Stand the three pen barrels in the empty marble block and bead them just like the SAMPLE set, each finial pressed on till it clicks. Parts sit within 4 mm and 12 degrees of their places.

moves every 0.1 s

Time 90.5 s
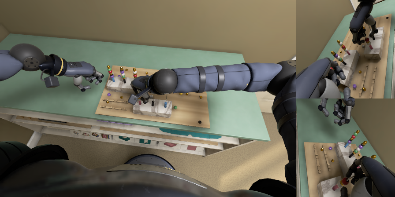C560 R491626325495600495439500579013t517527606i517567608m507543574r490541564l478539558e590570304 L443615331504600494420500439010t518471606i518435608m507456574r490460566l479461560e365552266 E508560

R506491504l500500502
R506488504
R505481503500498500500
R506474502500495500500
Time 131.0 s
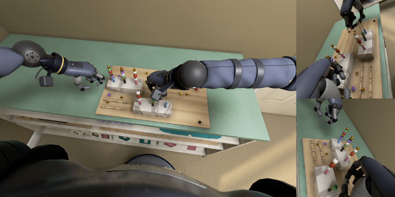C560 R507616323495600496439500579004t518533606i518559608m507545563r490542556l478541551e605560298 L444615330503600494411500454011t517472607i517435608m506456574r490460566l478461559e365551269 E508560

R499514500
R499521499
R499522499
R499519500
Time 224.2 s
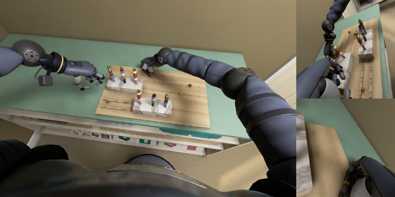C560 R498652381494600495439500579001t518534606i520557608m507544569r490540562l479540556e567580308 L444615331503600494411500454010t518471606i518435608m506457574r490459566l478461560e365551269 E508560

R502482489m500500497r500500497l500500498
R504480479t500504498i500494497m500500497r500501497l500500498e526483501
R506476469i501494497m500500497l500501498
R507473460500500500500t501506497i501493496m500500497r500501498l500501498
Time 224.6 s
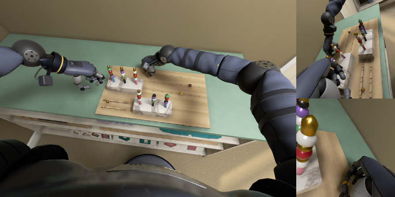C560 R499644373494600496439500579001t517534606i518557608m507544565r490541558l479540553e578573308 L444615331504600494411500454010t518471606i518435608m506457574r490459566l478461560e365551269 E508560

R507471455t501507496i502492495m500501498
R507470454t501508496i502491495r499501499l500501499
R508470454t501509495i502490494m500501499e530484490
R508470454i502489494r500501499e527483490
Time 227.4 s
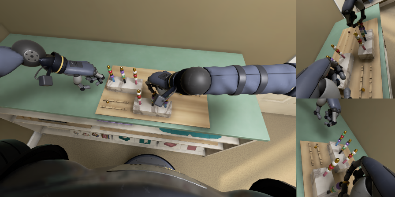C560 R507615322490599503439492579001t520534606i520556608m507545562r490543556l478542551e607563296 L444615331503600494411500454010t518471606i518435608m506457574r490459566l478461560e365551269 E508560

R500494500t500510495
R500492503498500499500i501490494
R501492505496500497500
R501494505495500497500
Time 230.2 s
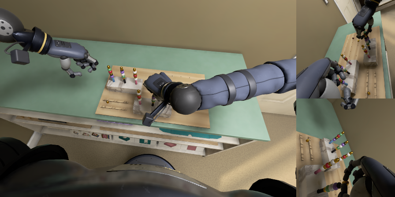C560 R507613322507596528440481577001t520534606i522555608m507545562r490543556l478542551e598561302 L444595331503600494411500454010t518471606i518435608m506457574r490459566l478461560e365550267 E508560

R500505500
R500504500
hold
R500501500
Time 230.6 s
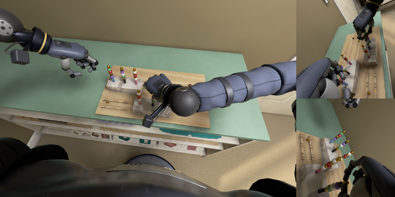C560 R507615322507595529440481577001t520534606i522555608m507545562r490543556l478542551e598563302 L444595331503600494411500454010t518471606i518435608m506457574r490459566l478461560e365550267 E508560

hold
hold
R500501500
R500503500
R500504500
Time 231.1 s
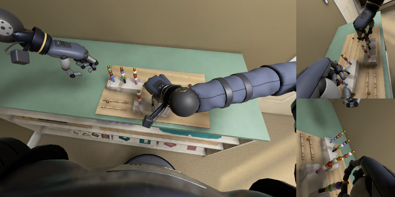C560 R507616322507595529440481577001t520534606i522556608m507545562r490543556l478542551e598563302 L444595331503600494411500454010t518471606i518435608m506457574r490459566l478461560e365550267 E508560

R500504500
hold
hold
hold
R500501501497500498500
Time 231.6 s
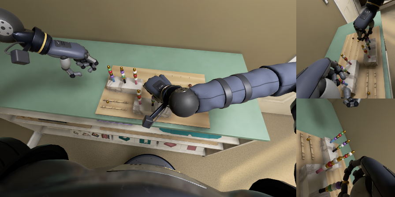C560 R506617322507595529440480577001t520534606i522556608m507545562r490543556l478542551e598564302 L444595331503600494411500454010t518471606i518435608m506457574r490459566l478461560e365550268 E508560

R499499502495500496500
R498498503494500496500
R499498502495500497500
R499498501497500498500e495493503
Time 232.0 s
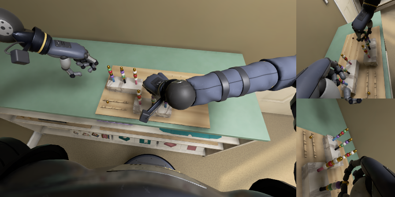C560 R506616323512597522439490578001t520534606i522555608m507545562r490543556l478542551e596560303 L444595331503600494411500454010t518471606i518435608m506457574r490459566l478461560e365550267 E508560

R500499500e496494502
R500501500
R500502500t501508496i499492496
Rt500503499i499497499
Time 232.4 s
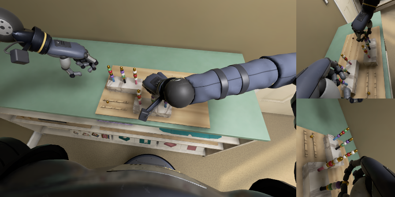C560 R506616323513597521439491578001t520534606i521556608m507545562r490543556l478542551e595559304 L444595331503600494411500454010t518471606i518435608m506457574r490459566l478461560e365550267 E508560

Rt500499500i500501500
Rt501498500i501502500
Rt501496501i501504500
Rt500495501i501504500
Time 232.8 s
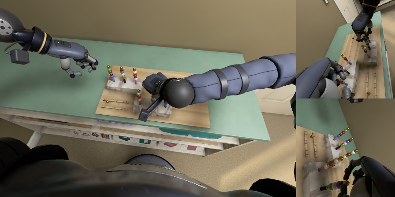C560 R506616323513597521439491578005t520532607i522558608m507545562r490543556l478542551e595559304 L444595331503600494411500454010t518471606i518435608m506457574r490459566l478461560e365550267 E508560

Rt499498500i499506500m500499505r500498503l500499501
Rt498500499i497505500m500499506r500499503l501498505
Rt498501499m500500507r500498506l500499504
Ri498501500m499500506r500499504l500499502
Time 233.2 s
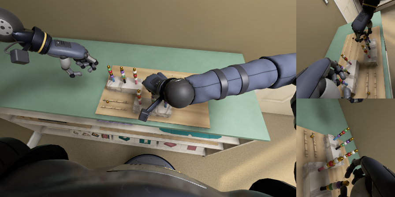C560 R506616323513597521439491578009t519530606i519564608m507544569r490542560l478540555e595559304 L444595331503600494411500454010t518471606i518435608m506457574r490459566l478461560e365550267 E508560

Rt499500500i498500500m499500505l500500502
Rr500500502
Rm500500502r500500502
Rr500500502l500500502
Rr500500502
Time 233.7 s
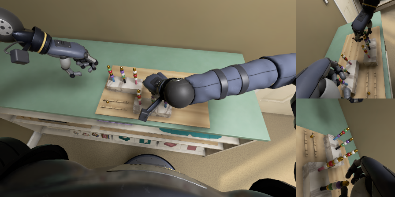C560 R506616323513597521439491578009t518530606i518564608m506544574r490541564l478540558e595559304 L444595331503600494411500454010t518471606i518435608m506457574r490459566l478461560e365550267 E508560

R501498500 L500501500
R502492501r500499501l501500501 L500507500501502501500
R504486502 L501515500502505501500
R512490500499499501500r500500501 L503526500504509501500
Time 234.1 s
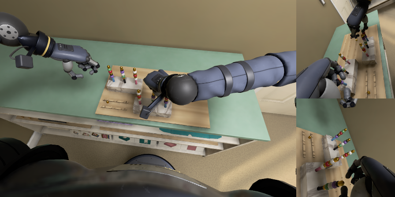C560 R507613323512597521439491579009t518530606i518564608m506544574r490540566l479540559e596557303 L444598331502600495410500457010t518471606i518435608m506457574r490459566l478461560e365550268 E508560

R523497497497498502500 L504535501505512501500
R535501495495498502500l500499501 L504540501506513501500
R544502494494497503500e549492461 L504541501506514501500
R549502493494496504500e552491450 L504542501506514501500
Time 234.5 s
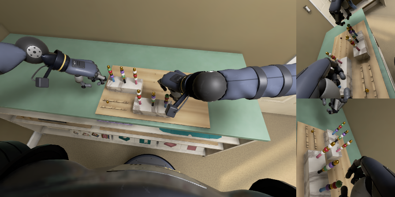C560 R523613321508599514436494576009t518530606i518564608m506544574r490540566l479539560e613555292 L445617332501600504402501478010t518471606i518435608m506457574r490459566l478461560e366550272 E508560

R550501493494496504500e549491444 L504542501506514501500
R550502493493496504500e541490443 L504542501507514501500
R550503493493496504500 L503542501507514501500
R550502494493496504500 L503540501506514501500
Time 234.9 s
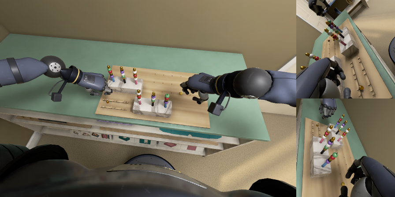C560 R545614317501600505431497573009t518530606i518564608m506544574r490540566l479539560e631551267 L447635333501599513400501499010t518471606i518435608m506457574r490459566l478461560e369552281 E508560

R550502494494496503500 L503537501506513501500
R547502494494496503500 L502529501505510500500
R542502494494496503500 L501520501503507500500
R531501496496497502500 L500510501
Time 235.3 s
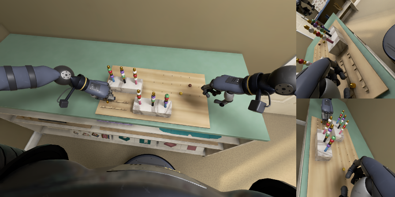C560 R562615315496600497428499569009t518530606i518564608m506544574r490540566l479539560e638551246 L448646333502598518401500512010t518471606i518435608m506457574r490459566l478461560e373556287 E508560

R520501497497498501500 L500503500
R509501499
R502500500499499500500
hold
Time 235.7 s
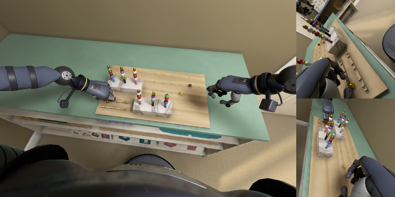C560 R567615314495600495427500568009t518530606i518564608m506544574r490540566l479539560e638551242 L448647333502598519401500513010t518471606i518435608m506457574r490459566l478461560e373556288 E508560

hold
L500504500
L501509500
L501511500
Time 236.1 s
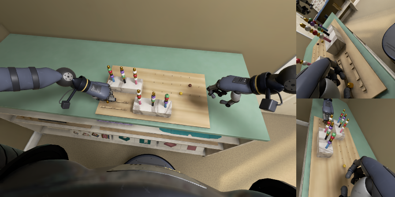C560 R567615314495600494427500568009t518530606i518564608m506544574r490540566l479539560e638551242 L448650333502598519401500513010t518471606i518435608m506457574r490459566l478461560e374557289 E508560

R500500500 L500510500501501500500t500496500i501504500
L500509500t500495500i501505500
L500508500500500500500i500505500e503501505
Li500505500
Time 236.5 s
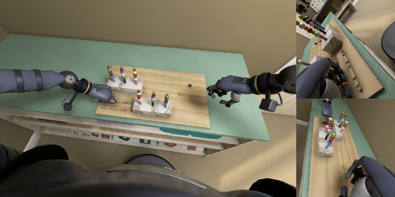C560 R567615314495600495426500568009t518530606i518564608m506544574r490540566l479539560e638551242 L448653333502598519401500514003t518467606i518440608m506457574r490459566l478461560e375558290 E508560

Lt499498500i500505500
L500500500i501505500
Lt500500499i500502498
Lt501495497i501505496m500500498r500500498l501500498
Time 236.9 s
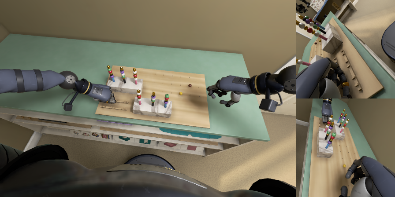C560 R567615314495600494427500568009t518530606i518564608m506544574r490540566l479539560e638551242 L448653333502598519401500514002t518467606i518443608m506457574r490459566l478461559e375558291 E508560

Lt501494496i501506496m500500497r500500497
L500499500t500497499i500503499m500500497r500500497l501499497
L501492500t500496499i501504499m500500497r500500497
L502485500i501505498m500500497r500500497l501500498
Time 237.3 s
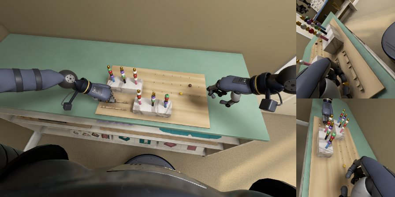C560 R567615314495600494427500568009t518530606i518564608m506544574r490540566l479539560e638551242 L448651333502598519401500514001t518466606i519443608m506457570r490459562l479460556e375558290 E508560

L506481499500498500500m500500497r500500497l500500498
L512478497500495500500e497495495
L522469496500491500500t501495498i501506497m500500497r500499497l500500498
L530461495500488500500
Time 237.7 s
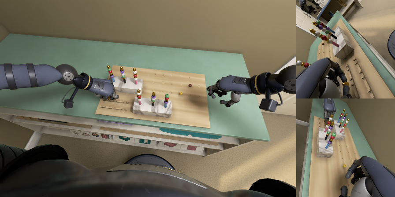C560 R567615314495600494427500568009t518530606i518564608m506544574r490540566l479539560e638551242 L454642332501598519400500506001t518466606i519443608m506457567r490459559l479460554e373554288 E508560

L534458494500487500500m500500497r500499498l500499498
L534457494500486500500t500495498m500499498r500499498l500499498
L535457495500485500500m500499498
L537459494499484499500t500494498r500499499l500499499
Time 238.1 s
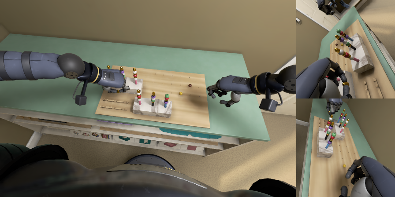C560 R567615314495600494427500568009t518530606i518564608m506544574r490540566l479539560e638551242 L470621330496598519401499483001t518466606i519443608m506456563r490458556l478459551e376549292 E508560

L541464493499485499500t501495498m500499499
L545469493500486500500e532488538
L549475492500486500500e543487544
L551481492500486500500e551490545
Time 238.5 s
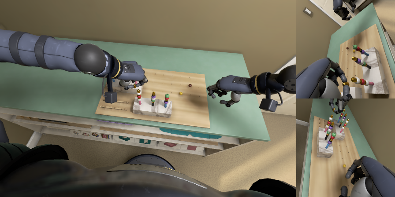C560 R567615314495600494427500568009t518530606i518564608m506544574r490540566l479539560e638551242 L490608326492598518407500463002t518466606i519443608m506455563r490457556l478458551e389544308 E508560

L552490492500485499500e560495544
L553497491500485499500
L551505491500487499500
L546511492500489500500t501494498
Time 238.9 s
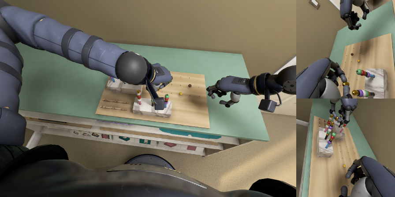C560 R567616314495600494427500568009t518530606i518564608m506544574r490540566l479539560e638551242 L512609323489598516417500445002t518466606i519443608m506455563r490457556l478458551e417545325 E508560

L534511494500492500500t501495498e548508514
L522509496500495500500
L509504498t500495498
L502501499
